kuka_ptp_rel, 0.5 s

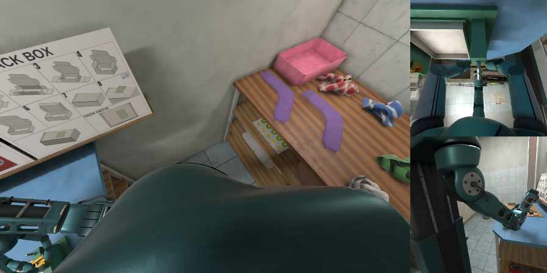R joints -67 43 79 34 -103 -167, 142 477 96, -59 -22 -78, -7 -94 32, 27, tips 0 -24 152, 21 12 152, -15 8 149. Torso joints 596. Base. Camera 91 -22 652, 45 -16 -88, -34 -94 0

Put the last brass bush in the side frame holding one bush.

PTP_REL {A1 2.70, A2 1.04, A3 9.56, A4 2.18, A5 -7.98, A6 6.39}
GRIP(37.0)
SET_thumb({thumb_x 0.0, thumb_y -3.4, thumb_z 0.0})
SET_index({index_x 1.9, index_y 1.1, index_z 0.1})
SET_middle({middle_x -7.8, middle_y 4.2, middle_z 2.0})
